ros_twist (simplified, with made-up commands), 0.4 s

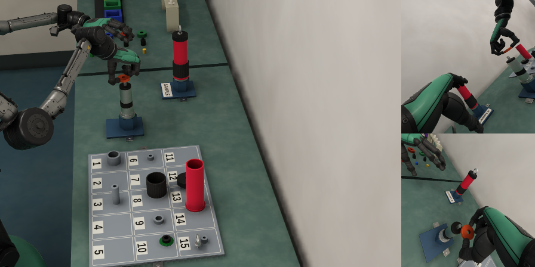R 536 -80 179, 3 1 -100, 98 21 3, 18, tips 17 23 106, 17 68 107, 6 44 67, -10 42 60, -21 40 54. L 620 166 154, 39 -60 -70, -39 59 -71, 96, tips 15 12 123, 21 -106 124, 4 -106 125, -12 -107 122, -28 -104 102. Base. Camera -124 -1665 1184, 41 71 -58, 86 -50 0

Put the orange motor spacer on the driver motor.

right_twist: {linear: {x: 0.018, y: 0.035, z: -0.032}, angular: {x: -0.02, y: 0.01, z: 0.02}}
right_gripper: {position: 0.016}
right_thumb: {thumb_x: 0.000, thumb_y: 0.000, thumb_z: 0.000}
right_index: {index_x: 0.000, index_y: 0.000, index_z: 0.000}
right_middle: {middle_x: 0.000, middle_y: 0.000, middle_z: 0.000}
right_ring: {ring_x: 0.000, ring_y: 0.000, ring_z: 0.000}
right_little: {little_x: 0.000, little_y: 0.000, little_z: 0.000}
left_twist: {linear: {x: 0.000, y: 0.000, z: 0.000}, angular: {x: 0.00, y: 0.00, z: 0.00}}
left_gripper: {position: 0.096}
left_thumb: {thumb_x: 0.000, thumb_y: 0.000, thumb_z: 0.000}
left_index: {index_x: 0.000, index_y: 0.000, index_z: 0.000}
left_middle: {middle_x: 0.000, middle_y: 0.000, middle_z: 0.000}
left_ring: {ring_x: 0.000, ring_y: 0.000, ring_z: 0.000}
left_little: {little_x: 0.000, little_y: 0.000, little_z: 0.000}
cmd_vel: {linear: {x: 0.000, y: 0.000}, angular: {z: 0.000}}
